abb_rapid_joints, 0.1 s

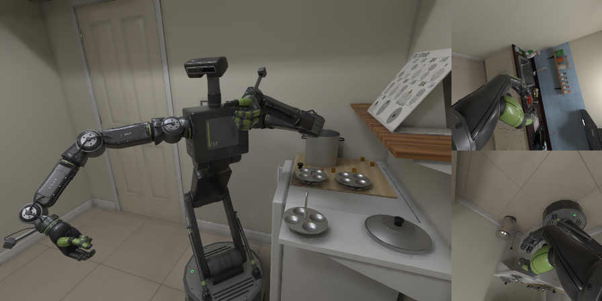R joints 42 92 -95 54 -2 78 -122, 300 -592 913, 64 77 -3, -12 6 -99, 17, tips 15 31 124, 24 62 125, 6 63 126, -10 40 66, -22 39 59. L joints 90 15 -62 112 -147 68 -9, 482 -139 1345, 29 -95 11, -89 -23 40, 38, tips 15 -20 124, 24 -74 125, 6 -74 126, -10 -40 67, -21 -39 60. Torso joints 451. Base. Camera 1035 -405 1450, -86 38 -34, 42 91 -4
T_ROB_R: MoveAbsJ [42.5,92.1,-95.3,53.8,-1.7,78.3,-121.7], vmax, fine, tool0;
T_ROB_R: g_MoveTo 16.7;
T_ROB_R: Set_thumb [14.9,30.9,124.5];
T_ROB_R: Set_index [24.1,62.4,125.5];
T_ROB_R: Set_middle [6.2,62.7,125.5];
T_ROB_R: Set_ring [-10.2,40.2,66.2];
T_ROB_R: Set_little [-21.6,39.1,59.4];
T_ROB_L: MoveAbsJ [90.4,15.1,-61.9,112.1,-146.5,68.2,-9.0], vmax, fine, tool0;
T_ROB_L: g_MoveTo 38.3;
T_ROB_L: Set_thumb [15.0,-20.3,124.4];
T_ROB_L: Set_index [23.6,-73.6,125.2];
T_ROB_L: Set_middle [6.4,-73.6,125.8];
T_ROB_L: Set_ring [-10.1,-40.4,66.6];
T_ROB_L: Set_little [-21.4,-39.0,60.0];
Set_torso [451.2];
Set_base [0.0,0.0,0.0];

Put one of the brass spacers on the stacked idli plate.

T_ROB_R: MoveAbsJ [42.4,91.6,-95.7,53.1,-1.3,78.5,-122.0], vmax, fine, tool0;
T_ROB_R: g_MoveTo 17.0;
T_ROB_R: Set_thumb [15.0,31.0,124.0];
T_ROB_R: Set_index [23.6,62.8,125.5];
T_ROB_R: Set_middle [6.2,62.6,125.6];
T_ROB_R: Set_little [-21.1,39.2,59.0];
T_ROB_L: MoveAbsJ [77.4,19.1,-55.7,118.1,-153.0,56.7,-4.7], vmax, fine, tool0;
T_ROB_L: g_MoveTo 38.6;
T_ROB_L: Set_thumb [15.1,-20.5,124.5];
T_ROB_L: Set_index [23.5,-73.2,125.0];
T_ROB_L: Set_middle [6.4,-73.8,125.9];
T_ROB_L: Set_little [-21.1,-38.8,59.6];
Set_torso [453.6];
Set_base [0.0,-0.1,0.0];
